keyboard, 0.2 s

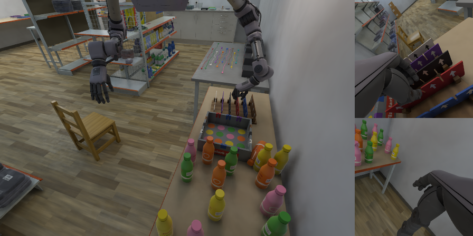R -352 430 740, 11 99 -4, 5 -5 -100, 96, tips 15 -12 123, 26 105 124, 5 106 125, -16 106 122, -40 102 103. L 395 603 962, 0 100 0, 97 0 -24, 20, tips 15 -29 124, 22 -64 125, 5 -64 125, -11 -40 67, -27 -38 60. Base. Camera 1496, -1 62 78, 100 2 0

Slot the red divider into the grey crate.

L> d2 f19 w1 x2 thumb 0 -1 0 index 0 2 0 middle 0 1 0
